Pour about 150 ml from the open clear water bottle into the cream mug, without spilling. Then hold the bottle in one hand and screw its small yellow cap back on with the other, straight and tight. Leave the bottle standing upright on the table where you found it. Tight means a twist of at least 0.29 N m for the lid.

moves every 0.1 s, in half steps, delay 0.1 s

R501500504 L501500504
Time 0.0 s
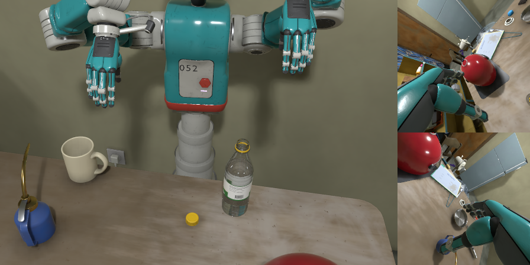C540 R462593392500600500495500400064t510492581i514569582m503570583r492570580l481569568e429587440 L534574390500600500505500600063t510508581i514431582m503430583r492430580l481431568e562571441

hold
Rr500493501l500499501
R499498502i501500500m501500500r500472496l501484505
Ri502500500r501461481l504464497
Rm501500500r502467465l505460479
Rm501500500r502485469l503475470
Rl501493477
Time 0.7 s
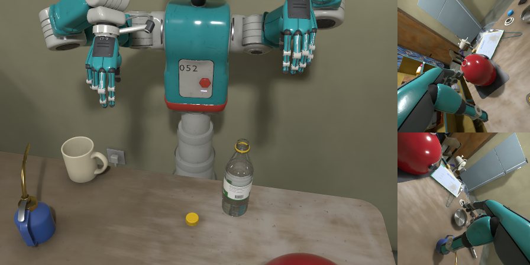C540 R462593392500600500495500400064t510492581i516569582m504570583r493530561l485532564e429587440 L534574390500600500505500600063t510508581i514431582m503430583r492430580l481431568e562571441

Rl500500489
hold
Rr500500499l500501498 Lt500501500i500498500
Lt500505498i500493497m500496498r500498499
Lt500511494i500488493m500490494r500493496l500496498
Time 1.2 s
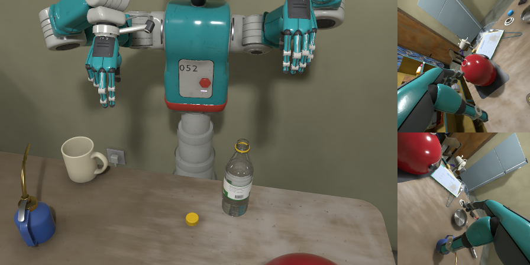C540 R462593392500600500495500400064t510492581i516569582m504570583r494527544l486525540e429587440 L534574390500600500505500600063t510508581i514430582m503430583r492430580l481431568e562571441

Lt499514491i500482488m500488492r500487492l499492494
Lt500512490i500489491m500488492r500487491l498488490
Li500492493m500491493l498489489
Li500495495m500494496r500494495l499493492
Lt500501499
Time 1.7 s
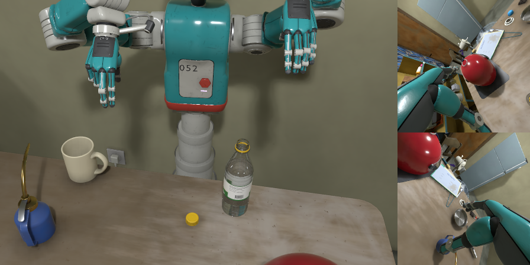C540 R462593392500600500495500400064t510492581i516569582m504570583r494527544l486526540e429587440 L534574390500600500505500600063t510524571i514415573m503415573r492415571l480420559e562571441

hold
hold
hold
hold
hold
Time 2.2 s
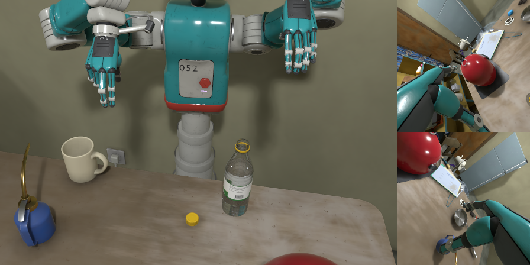C540 R462593392500600500495500400064t510492581i516569582m504570583r494527544l486526540e429587440 L534574390500600500505500600063t510525570i514412571m503412571r492412568l480418556e562571441

Ll500499498
hold
Li500499498
Li500499498
Li500499498
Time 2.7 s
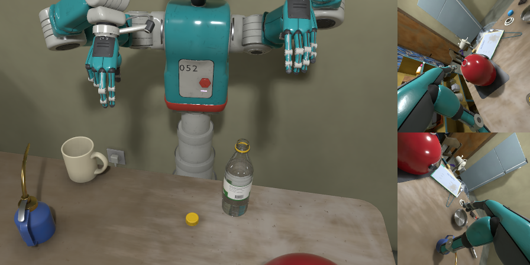C540 R462593392500600500495500400064t510492581i516569582m504570583r494527544l486526540e429587440 L534574390500600500505500600063t510525570i514412571m503412571r492412568l480418556e562571441

hold
Li500498497
Li500498497
hold
hold
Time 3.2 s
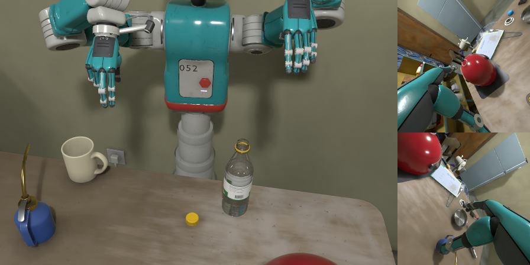C540 R462593392500600500495500400064t510492581i516569582m504570583r494527544l486526540e429587440 L534574390500600500505500600063t510525570i513413572m503412571r492412568l480418555e562571441

hold
Li501498498
hold
hold
hold
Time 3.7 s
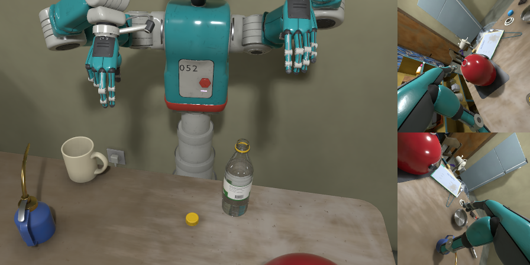C540 R462593392500600500495500400064t510492581i516569582m504570583r494527544l486526540e429587440 L534574390500600500505500600063t510525570i514413572m503412571r492412568l480417555e562571441

hold
hold
hold
hold
Li500498498
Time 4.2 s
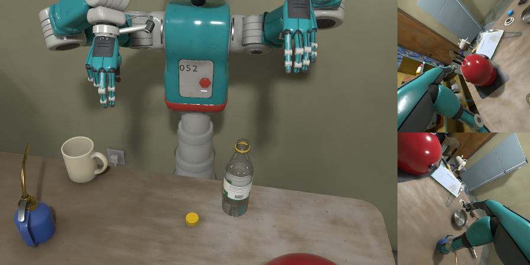C540 R462593392500600500495500400064t510492581i516569582m504570583r494527544l486526540e429587440 L534574390500600500505500600063t510525570i514412571m503412571r492412568l480417555e562571441

hold
hold
hold
R501500504
R502498506 Li500499498
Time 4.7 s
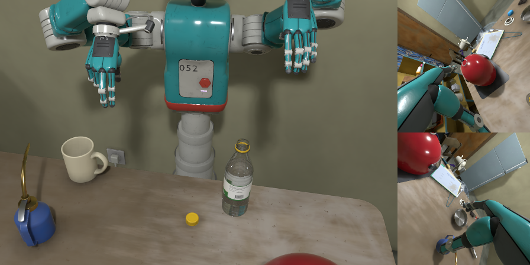C540 R462593392500600500495500400064t510492581i516569582m504570583r494527544l486526540e429587440 L534574390500600500505500600063t510525570i514412571m503412571r492412568l480417555e562571441

Li500499498
Li500499498
hold
Li500498497
Li500498497
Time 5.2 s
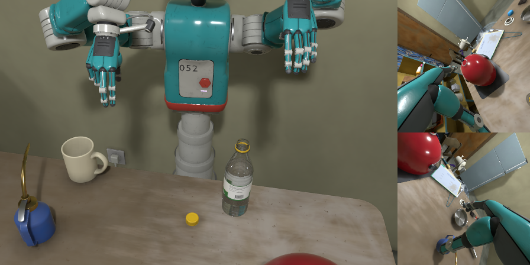C540 R462593392500600500495500400064t510492581i516569582m504570583r494527544l486526540e429587440 L534574390500600500505500600063t510525570i514413572m503412571r492412568l480417555e562571441

Li500498497
hold
hold
hold
hold
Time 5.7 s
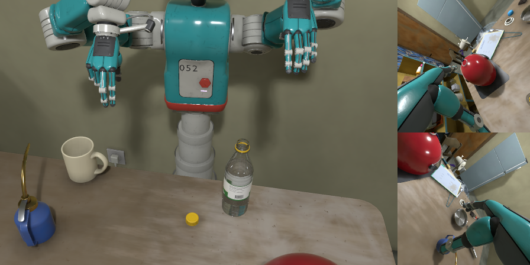C540 R462593392500600500495500400064t510492581i516569582m504570583r494527544l486526540e429587440 L534574390500600500505500600063t510525570i514412571m503412571r492412568l480417555e562571441

L499498504
L500498506i500499498
L500500506i500499498
Li500499498
Li500498498
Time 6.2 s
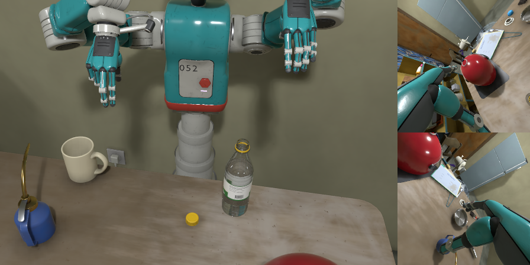C540 R462593392500600500495500400064t510492581i516569582m504570583r494527544l486526540e429587440 L534574390500600500505500600063t510525570i514413572m503412571r492412568l480417555e562571441

Li500498497
hold
Le494510487
Le492518480
Le491520476
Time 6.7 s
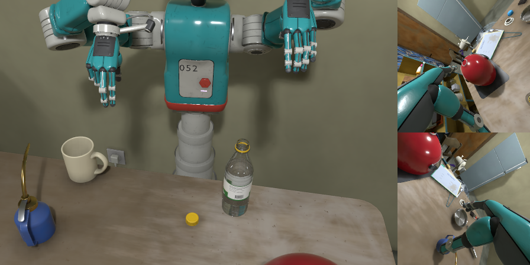C540 R462593392500600500495500400064t510492581i516569582m504570583r494527544l486526540e429587440 L534574390500600500505500600063t510525570i513413571m503412571r492412568l480417555e562572440

Le489520476
R501502504t500507501i500495501m500494500 Lt500498502i500509505m500505504r500505504l501504505e490520480
R504508505500498500500i500493501m500489500 L502506506499500504500t500496504i500510506
R509516503500494500500t500506500i500494500m500490500 L504516507498498509500m500506504r500505504l501504505
R520532502500488500500t500504500i500496500m500495500 L507530510497496518500i501502500m500506503r500505504l501504504e538526507
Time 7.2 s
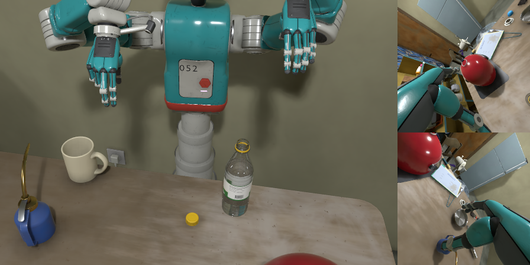C540 R463594392500600500496500400057t510498582i516565583m504564583r494527544l486526540e429587440 L534575390499600500504500600063t510523572i513420577m503416574r492416571l480420558e562577436

R530548502500484500500t500504500i500496500m500498500 L510544514495496526500t500498501m500505503r500505503
R539566503500478500500t500505500i500498500m500497499l500500499 L511554517495494531500t500498501i500498498
R545578503500474500500t500506500i500498500m500496499r500500498 L512558519495494533500t500497502i500498498r500502501
R547584503500472500500t500502500m500499500r499500500 L512560519496494535500i500498498
R547586503500472500500t500499500m500502501r500500501 L512560519496492535500t500497502i500498498
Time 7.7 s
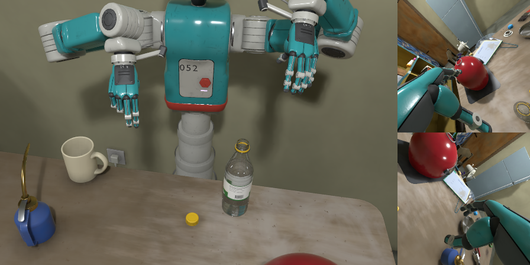C540 R471609392500600500513500401044t510505582i516559583m504557582r494527543l486526539e428594438 L536587393476597496499504600063t510519575i514424579m503422578r492422575l481424562e575588440

R547584503499472498500r500500501l500500501 L512560519496492535500t501498501i500496497
R549584502499470498500 L511560517494494535500i500496497
R549586502500470500500 L510562518494494535500t500500501
R547586503500472500500 L510562520496494535500
R547586503500472500500 L510560520496494535500t499500500
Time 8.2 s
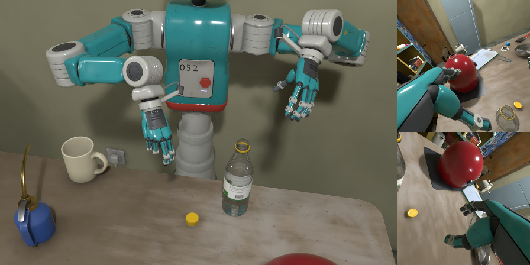C540 R484632392500600500539500408045t510504582i516559583m504558583r494527544l486526540e431606435 L539604397446583489491508599063t511516577i513423579m503422578r492422575l481424562e588601455

R544586501500472500500 L510560518493492533500
R538584501499476498500 L509562516493492533500
R532582503499480498500 L507562517494494535500
R524578503500484500500 L508560519494494535500
R515574502500490500500 L508560519494494535500
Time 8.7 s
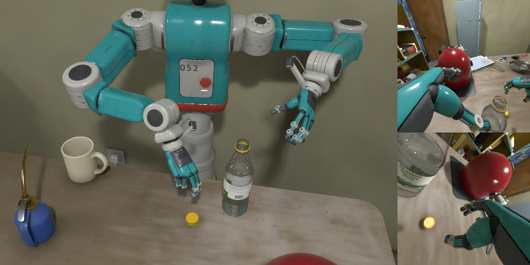C540 R496655392500600500560500420045t510504582i516559583m504558583r494527544l486526540e438618432 L541620401424562481482508598063t510516577i513423579m503422578r492422575l481424562e592603472

R507560502 L509558516493492533500
R499548504 L509558516495492531500
R497532503 L505554517495494531500
R499520502 L503550516495496531500
R499510502 L502538512496496522500
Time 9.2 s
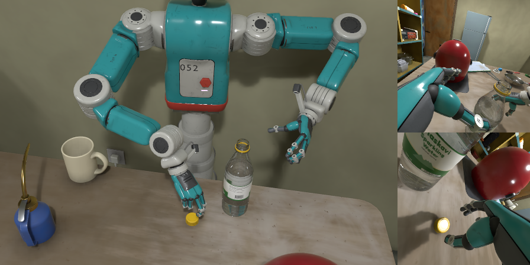C540 R498671392500600500563500422045t510504582i516559583m504558583r494527544l486526540e441625433 L544636405410535473473505596063t510516577i513423579m503422578r492422575l481424562e592604475

L501526510498498513500
L500512506498500507500
L499502502499500502500
hold
hold
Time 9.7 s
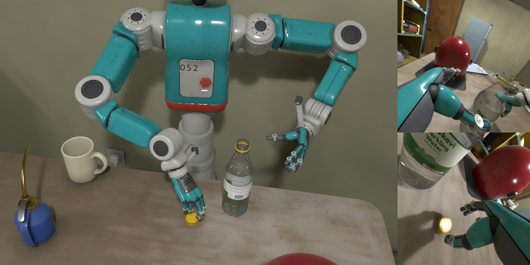C540 R498672392500600500563500422045t510504582i516559583m504558583r494527544l486526540e442626434 L545642407407523471471504596063t510516577i513423579m503422578r492422575l481424562e592606472

hold
hold
hold
R496498501 L496498501
hold
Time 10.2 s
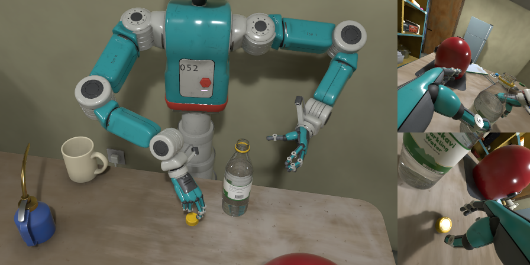C540 R498672392500600500563500422045t510504582i516559583m504558583r494527544l486526540e442626434 L545642407407523471471504596063t510516577i513423579m503422578r492422575l481424562e592606473

L496498501
hold
hold
hold
hold
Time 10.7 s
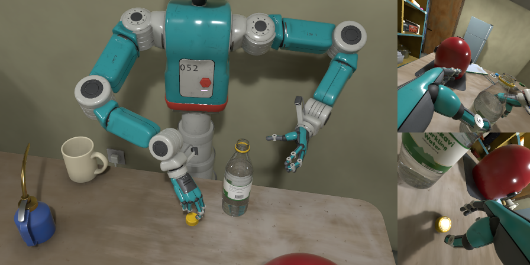C540 R498672392500600500563500422045t510504582i516559583m504558583r494527544l486526540e442626434 L544642407407523471471504596063t510516577i513423579m503422578r492422575l481424562e592606472

hold
Le498506501
hold
Le498504499
Re504498501 Le499510504
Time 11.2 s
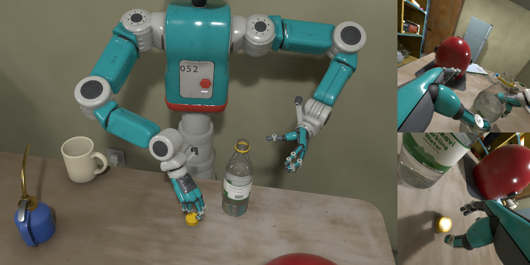C540 R498672392500600500563500422045t510504582i516559583m504558583r494527544l486526540e441626433 L544642407407523471471504596063t510516577i513423579m503422578r492422575l481424562e592607473

hold
hold
Le498508501
Le498508501
Le498506501
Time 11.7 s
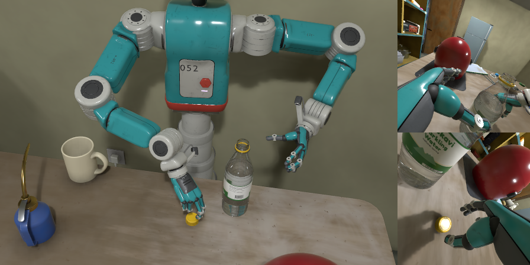C540 R498672392500600500563500422045t510504582i516559583m504558583r494527544l486526540e441626434 L544642407407523471471504596063t510516577i513423579m503422578r492422575l481424562e592609474

Re504500501 Le499512504
hold
hold
hold
hold
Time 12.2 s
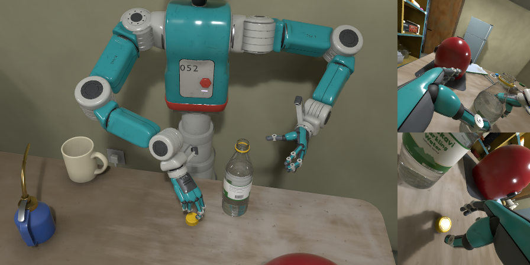C540 R498672392500600500563500422045t510504582i516559583m504558583r494527544l486526540e441627434 L544642407407523471471504596063t510516577i513423579m503422578r492422575l481424562e592611476

L497508503500500506500
L495522506499498511500
L497544509497496518500
L497562509495494525500
L490568507497494524500e474522407
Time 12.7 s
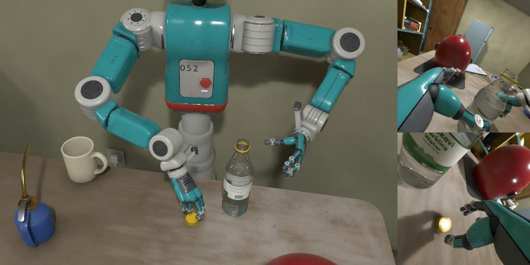C540 R498672392500600500563500422045t510504582i516559583m504558583r494527544l486526540e441627434 L544647407406515470470502595063t510516577i513423579m503422578r492422575l481424562e592610469

L482562503498496520500e467546426
L482546501497498511500e474542456
L486528502497498505500
L490512503
L496502501500500500500
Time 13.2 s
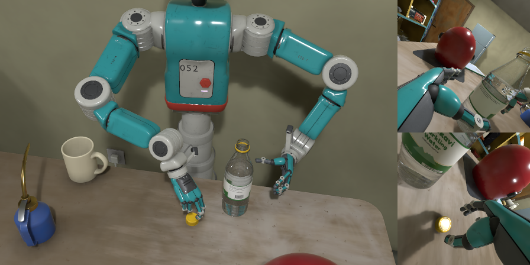C540 R498672392500600500563500422045t510504582i516559583m504558583r494527544l486526540e441627434 L541661408406500466466500594063t510516577i513423579m503422578r492422575l481424562e586618453

hold
hold
R501506502 L490500501
R501516502 L480504498
R501528502 L466508489e485522486
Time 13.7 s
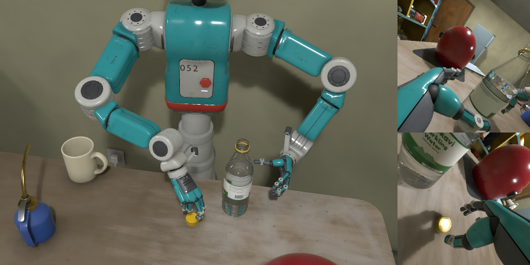C540 R498672391500600500563500422045t510504582i516559583m504558583r494527544l486526540e442627434 L540662407406500466466500594063t510516577i513423579m503422578r492422575l481424562e585618452

R501534502 L454510485e481530485
R501534504 L450510486e478530482
R501528504 L452508487e478526484
R501520504 L461504489e482522489
R499510502 L468502491e486516489
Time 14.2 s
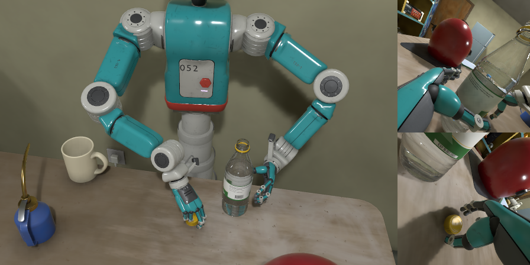C540 R499681391500600500563500422045t510504582i516559583m504558583r494527544l486526540e444631435 L529664403406500466466500594063t510516577i513423579m503422578r492422575l481424562e581625449

R497504503 L477500494
L485498498
R499498502 L492498500
L496498501
hold
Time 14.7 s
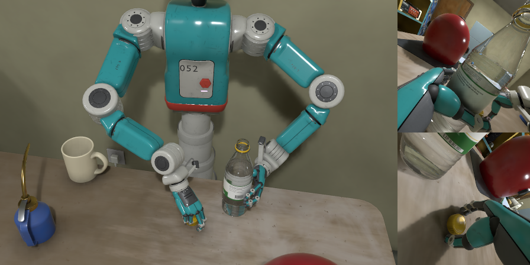C540 R499682391500600500563500422045t510504582i516559583m504558583r494527544l486526540e445632435 L524665402406500466466500594063t510516577i513423579m503422578r492422575l481424562e579627447

hold
Rt500505500i500496500m500495500 Lt500497502i500509503m500505503r500504503l500504503
Lt500495503i500512504
Rt500505500i500496500m500495500 Li500510503m500505503r500505503l500504503
Rt500504500i500496500m500495500 Li501500500m500505503r500505503l500504503
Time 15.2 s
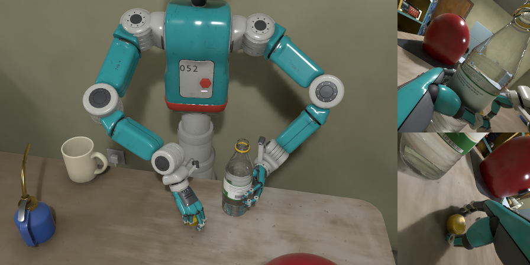C540 R499682391500600500563500422038t510507582i516556583m504555583r494527544l486526540e445632435 L524665401406500466466500594063t510513579i513431582m503426580r492425578l481427565e579627447

Rt500504500i500495500m500495500 Lm500505502r500505502l500505503
Rt500504500i500495500m500494500 Lm500505501r500506501
Rt500504500i500494500m500494500 Lm500505500r500506500l500503502
Rt500499500i500494500m500499500 Lm500505500r500505500l500501501
Rt500501500i500498500m500498500 Lm500505500r500505500
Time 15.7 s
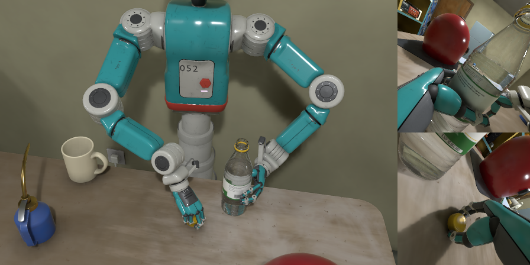C540 R499682391500600500563500422028t510511582i516549583m504548583r494527544l486526540e445632435 L524665402406500466466500594063t509512580i514432583m503433583r492433580l481433568e579627447

Rt500508499i499498500m500496499r500500499l501500499 Lm500505500r500505500l500503501
Rr500500498 Lm500505500r500505500l500504502
Ri500497499l500500498 Lm500505500r500505500l500502501
Rm500496499r500500498 Lt501490503i500503501m500501500r500501500l500503501
Rl500500498 Lt501476504i499509502m500504500r500502500
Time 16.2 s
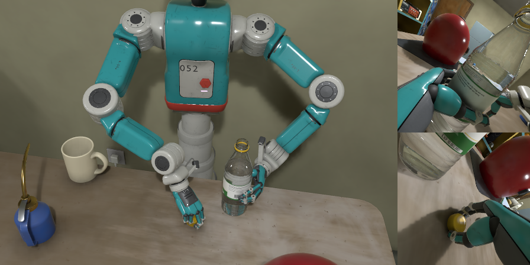C540 R499682391500600500563500422027t510511582i516548583m504548583r494527542l486526538e445632435 L524665401406500466466500594063t509511580i514432583m503439583r492439580l481437570e579627447

Lt501464502i499516502m500507499r500504500
Lt501464500i499516502m500510499r500506500l500502501
Lt500465499i500517501m500515498r500507500l500504501
Lt499467499i500516500r501508500
Ll500505502
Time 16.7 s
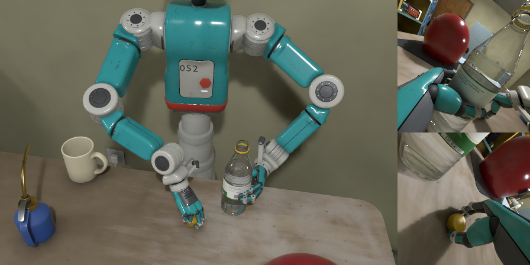C540 R499682391500600500563500422027t510511582i516548583m504547583r494527541l486526537e445632435 L524665401406500466466500594055t511503582i513437584m502440583r491440580l481439571e579627447

Li500513500
hold
Lt497466499m501513498l501503501
R499496502
R499494502
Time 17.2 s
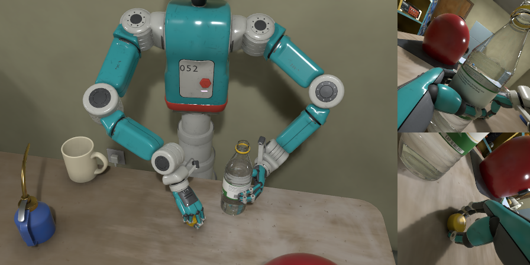C540 R499682391500600500563500422027t510511582i516548583m504547583r494527541l486526537e445632435 L524665402406500466466500594054t511504582i513440584m502440583r492441580l481440572e579627447

R499486502t502507499r500501499
R499476504
R499462504 Lt496467499r500507500
R497448505
R492434509
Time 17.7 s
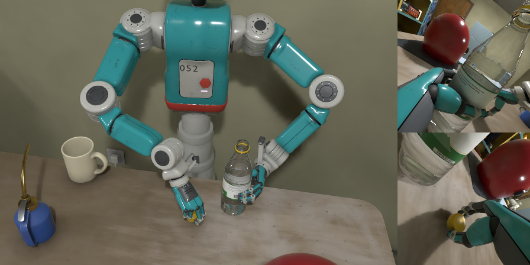C540 R499677391500600500563500422027t511511582i516548583m504547583r494527540l486526537e444629434 L524665401406500466466500594054t510504582i514440584m503440583r492440580l482440572e579627447

R485426513t499507499
R471422521500502500500
R461420530 L499498502
R451420538500504500500 L499492502
R444422544500506500500 L497486503
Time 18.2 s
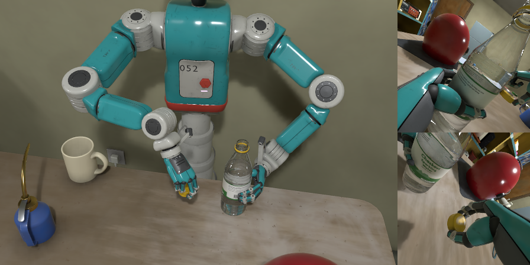C540 R493658395500600500562500422027t511511582i516548583m504547583r494528540l486526536e434620435 L524665402406500466466500594054t509504582i514440584m503440583r492440580l482440572e579627447

R441420547 L490476501
R441420547500504500500 L477472501495502497500
R440422545500504500500 L456470499492504494500t501468499i501512500l501503501
R440422545500504500500 L436474496489506491500
R440422545500506500500 L417482496488508487500
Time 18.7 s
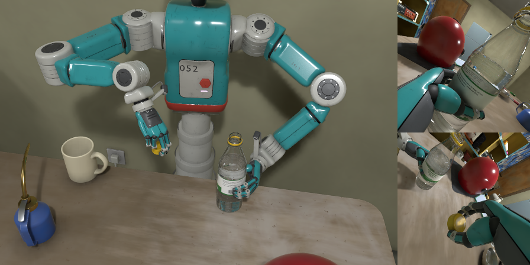C540 R478637407500600500559500419027t511511582i516548583m504547583r494528540l486526536e419609446 L519660401405501468468504595054t507504582i513440584m503440583r491440580l481439571e579626446

R442422544 L402490494485510486500e443520455
R442420544500504500500 L398496493483510486500e429522452
R444424544502504499500 L398496493483508486500t502468500i501511501l500503501e425522458
R451432540502504499500 L398496495483508486500e422520463
R460444533500504500500 L398496495483510484500e417514468
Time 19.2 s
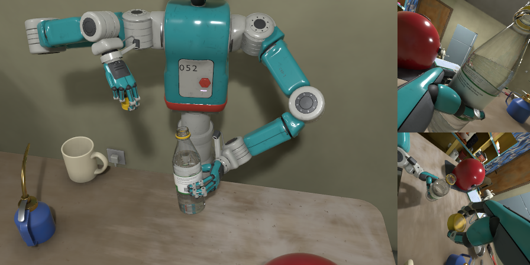C540 R462616418500600500555500417027t511511582i516548583m504547583r494528540l486526536e411600461 L493658399404509475477520595054t507504582i514440584m503440583r491440580l481439571e564631436

R473460523 L398496493483510484500e413510474
R486476515 L400496493483510484500e411508481
R494488508 L404496493483508484500t503468499e411504489
R501496504 L411496495483508484500e413502495
L425498500480506483500e423500502
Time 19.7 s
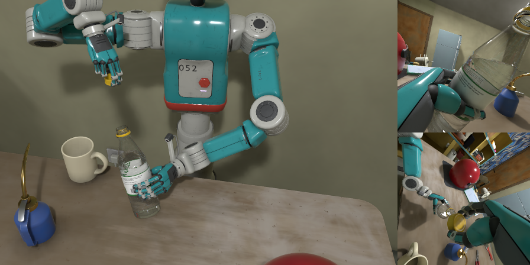C540 R455607423500600500554500416027t511511582i516548583m504547583r494528540l486526536e409599467 L465658397404520481489538592054t508504582i514440584m503441583r491440580l481439572e541634430

L443500505478504482500e437500504
L463502509475504480500e459502508
L479504513473502479500e476508509
L488504514472500477500t500468499i500512500e486512510
L492504515472500477500e490512509
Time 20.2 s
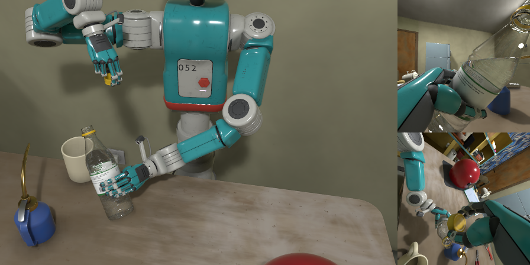C540 R455607423500600500554500416027t511511582i516548583m504547583r494528540l486526536e409598466 L450659398408532479501557582054t510504582i514440584m503441583r491441581l481440572e527635431

L495506512473500479500e493512511
L497508511475500480500e495514510
L498508509478500482500t499468500m500512499e495512510
L500510506478500482500e493510511
L502508506481500485500e494510508
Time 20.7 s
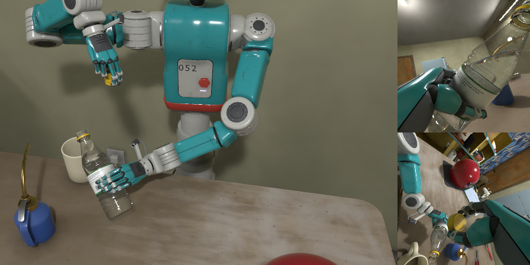C540 R455607423500600500554500416027t511511582i516548583m504547583r494528540l486526536e409599466 L448662400415544470514573566054t510505582i514440584m502441583r491441581l481440572e526639434

L502506506486500488500
L501502504489500493500t498469500i500511501l501502501
L503500503493500496500
L503498503497500497500
Lt502463499i500514500m501510498r500504500
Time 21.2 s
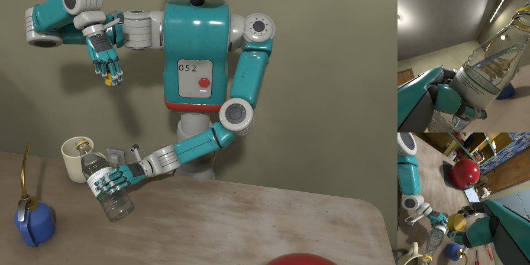C540 R455607423500600500554500416027t511511582i516548583m504547583r494528540l486526536e409599466 L448665400420548464522580557054t509505582i514440584m502441584r491441581l481440572e526640436

hold
hold
hold
L505496503
R505498503 L507496504
